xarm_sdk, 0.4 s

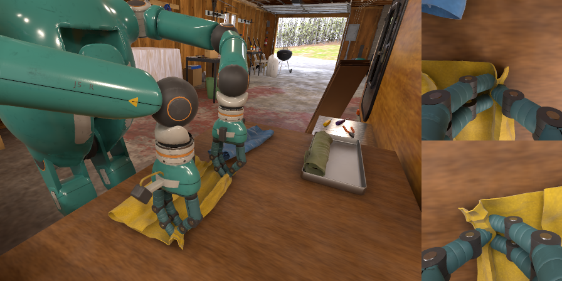R 514 -152 817, 0 -1 -100, -100 0 0, 0, tips 0 -8 145, 12 3 147, -12 4 147. L 498 72 818, 1 0 -100, 100 -1 1, 0, tips 0 8 146, 12 -5 147, -12 -5 147. Base. Camera 725 -394 1138, -47 78 -41, 85 53 3
right.set_servo_cartesian([513.7, -151.7, 817.4, -180.0, -0.3, -90.1])
right.set_gripper_position(0)
right.move_thumb(0.0, -7.6, 145.4)
right.move_index(11.5, 3.1, 146.8)
right.move_middle(-11.5, 4.3, 146.7)
left.set_servo_cartesian([497.6, 72.5, 818.0, 179.7, 0.2, 89.6])
left.set_gripper_position(0)
left.move_thumb(0.0, 8.0, 146.0)
left.move_index(11.5, -4.9, 147.1)
left.move_middle(-11.5, -5.4, 147.0)
base.move(0.0, 0.0, 0.0)

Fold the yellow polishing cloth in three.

right.set_servo_cartesian([513.0, -152.5, 815.6, -180.2, -0.4, -90.1])
right.move_thumb(0.0, 20.1, 128.4)
right.move_index(11.5, -19.7, 134.3)
right.move_middle(-11.5, -19.6, 133.8)
left.set_servo_cartesian([497.4, 73.5, 816.9, 179.7, 0.1, 89.6])
left.move_thumb(0.0, -23.7, 126.9)
left.move_index(11.5, 17.8, 134.0)
left.move_middle(-11.5, 19.6, 133.0)
